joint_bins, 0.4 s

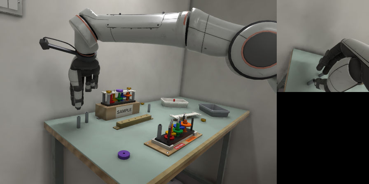R joints -58 46 42 -51 76 29, 566 639 903, 4 0 -100, 97 23 4, 21, tips 21 45 177, 34 88 178, 8 88 178, -14 57 94, -30 56 84. Torso joints 302. Base. Camera -83 515 1065, 97 -16 -17, -15 -99 7

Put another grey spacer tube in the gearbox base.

127 123 147 129 113 141 39 128 128 128 128 128 128 128 128 128 128 128 128 128 128 128 128 128 128 128
